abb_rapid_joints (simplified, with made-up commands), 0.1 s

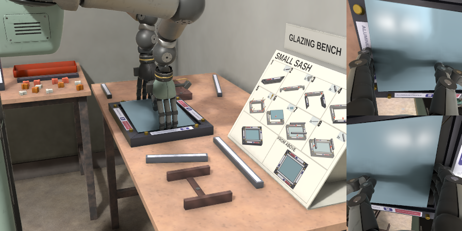R joints 80 -4 -110 82 -59 -6 -98, 436 136 45, -1 18 -98, 6 -98 -18, 118, tips 0 -69 145, 23 67 149, 0 66 148, -23 65 149. L joints 89 57 -120 112 -59 -10 -125, 432 299 52, 1 -4 -100, 5 -100 4, 126, tips 0 74 146, 23 -72 149, 0 -72 149, -23 -73 149. Torso joints 806. Base. Camera 91 -1143 548, 27 90 -35, 96 -29 -1
T_ROB_R: MoveAbsJ [80.4,-3.6,-110.0,82.5,-58.9,-5.9,-98.0], v10, fine, tool0;
T_ROB_R: g_MoveTo 117.6;
T_ROB_R: Set_thumb [0.0,-69.4,145.3];
T_ROB_R: Set_index [23.0,66.7,148.5];
T_ROB_R: Set_middle [0.0,66.0,148.5];
T_ROB_R: Set_ring [-23.0,65.3,149.0];
T_ROB_L: MoveAbsJ [89.0,56.6,-119.9,111.6,-59.0,-10.3,-125.5], v10, fine, tool0;
T_ROB_L: g_MoveTo 126.1;
T_ROB_L: Set_thumb [0.0,74.3,145.5];
T_ROB_L: Set_index [23.0,-72.0,148.7];
T_ROB_L: Set_middle [0.0,-72.4,148.8];
T_ROB_L: Set_ring [-23.0,-72.5,148.6];
Set_torso [805.9];
Set_base [0.0,0.0,0.0];

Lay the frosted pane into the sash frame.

T_ROB_R: MoveAbsJ [81.5,-2.8,-109.0,84.4,-59.4,-5.8,-97.1], v80, fine, tool0;
T_ROB_R: g_MoveTo 116.4;
T_ROB_R: Set_thumb [0.0,-70.5,145.1];
T_ROB_R: Set_index [23.0,65.7,147.5];
T_ROB_R: Set_middle [0.0,64.0,148.5];
T_ROB_R: Set_ring [-23.0,62.3,149.0];
T_ROB_L: MoveAbsJ [89.0,56.4,-119.8,111.6,-58.8,-10.3,-125.5], v20, fine, tool0;
T_ROB_L: Set_thumb [0.0,75.8,145.0];
T_ROB_L: Set_index [23.0,-71.0,148.7];
T_ROB_L: Set_middle [0.0,-69.8,148.8];
T_ROB_L: Set_ring [-23.0,-71.5,148.6];
Set_base [0.1,0.1,0.0];
